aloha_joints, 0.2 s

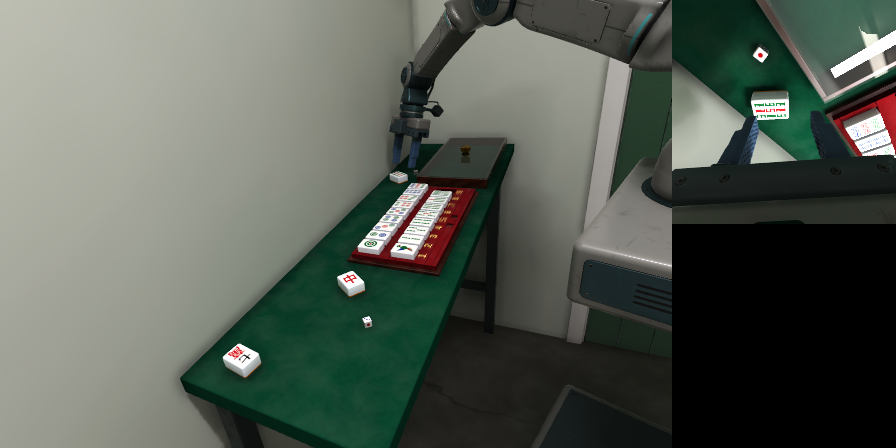R joints 15 65 -10 59 30 61 68, 707 -168 61, 7 27 -96, -97 24 -1, 56. Torso joints 540. Camera 52 693 421, 68 -59 -44, -70 -70 -14
[0.262, 1.135, -0.181, 1.034, 0.520, 1.066, 1.192, 0.51, 0.540]

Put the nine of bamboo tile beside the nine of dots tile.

[0.279, 1.188, -0.179, 0.938, 0.538, 1.102, 1.242, 0.51, 0.540]
